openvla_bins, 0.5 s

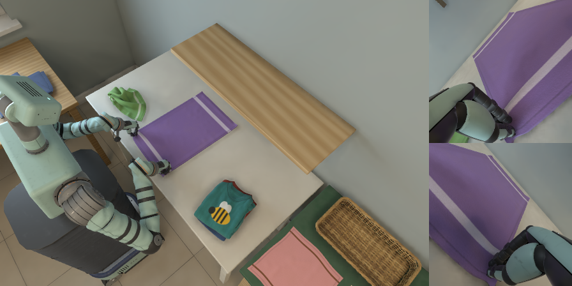R -234 133 1388, 0 52 86, 78 -54 33, 0, tips 13 32 105, 17 41 105, 3 41 105. L -399 -46 1494, 0 52 86, -78 54 -32, 0, tips 12 -29 106, 17 -43 106, 3 -41 104. Base. Camera 1276, 0 -51 -86

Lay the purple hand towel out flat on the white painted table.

128 128 128 128 128 128 0 128 127 128 128 129 128 128 127 128 128 128 128 128 128 128 0 128 129 128 128 128 128 128 128 128 128 128 128
